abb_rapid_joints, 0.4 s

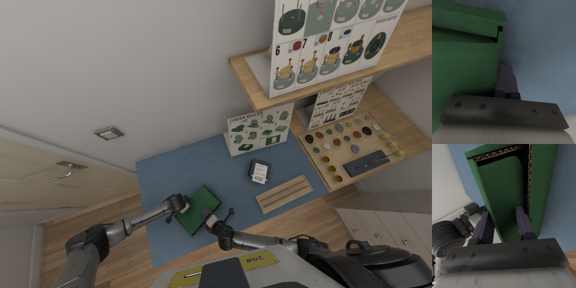R joints -14 17 -69 95 -45 -43 -32, 156 46 113, 58 40 -71, -58 -41 -70, 41. L joints 21 36 -89 91 26 -58 18, 236 180 38, -1 -1 -100, 82 57 -1, 0. Torso joints 751. Base. Head -12 69. Camera 215 -11 974, 35 -7 -93, -20 -98 0
T_ROB_R: MoveAbsJ [-13.8,17.0,-69.0,95.5,-45.4,-43.2,-32.3], vmax, fine, tool0;
T_ROB_R: g_MoveTo 41.1;
T_ROB_L: MoveAbsJ [20.7,35.9,-88.5,90.6,26.3,-57.7,18.5], vmax, fine, tool0;
T_ROB_L: g_MoveTo 0.0;
Set_torso [750.8];
Set_base [0.0,0.0,0.0];
Set_head [-11.5,68.8];

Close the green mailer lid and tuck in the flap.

T_ROB_R: MoveAbsJ [-14.2,17.0,-68.7,95.6,-45.8,-43.3,-31.9], vmax, fine, tool0;
T_ROB_R: g_MoveTo 48.3;
T_ROB_L: MoveAbsJ [20.4,35.5,-88.6,89.7,25.5,-57.4,18.7], vmax, fine, tool0;
T_ROB_L: g_MoveTo 0.4;
Set_base [0.0,0.2,0.0];
